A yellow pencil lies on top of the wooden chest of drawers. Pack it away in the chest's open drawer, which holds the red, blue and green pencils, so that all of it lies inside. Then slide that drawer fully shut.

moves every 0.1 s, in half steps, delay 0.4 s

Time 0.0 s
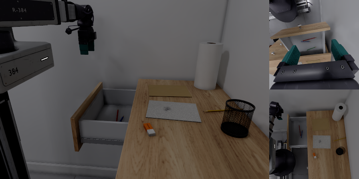C522 R438541493500600500508500600094e429492470

hold
R511500494500506498500
R528500486501514496496
R558500470503530494500
R587500456507544491497
R605498445508554487500
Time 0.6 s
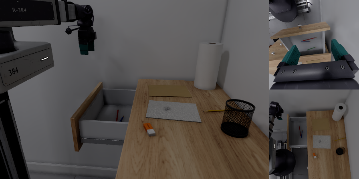C522 R438541493500600500508500600094e429492470

R611498442508556487497
R613498442510558486500
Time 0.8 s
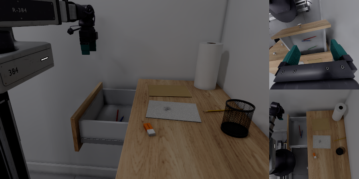C522 R442541492502600501514499599090e430492469

R615496441512558486497
R615496441514558486500
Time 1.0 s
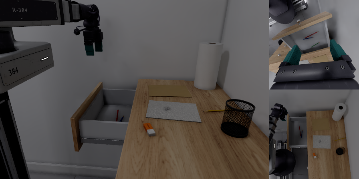C522 R451541487505600502530496595087e435492465

R613494442514556488500
R615494441514558488500
